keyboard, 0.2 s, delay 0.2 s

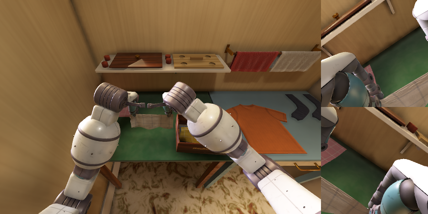R 39 488 435, 0 100 6, -2 -6 100, 0, tips 17 48 153, 26 62 154, 6 64 154. L -140 488 437, 0 100 6, -2 6 -100, 0, tips 22 -50 154, 33 -63 155, 6 -60 154. Base. Head 0 46. Camera 682, 0 72 70, 100 0 0

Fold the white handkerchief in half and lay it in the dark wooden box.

R> d4 r18 s2 L> d4 r18 s2 i1
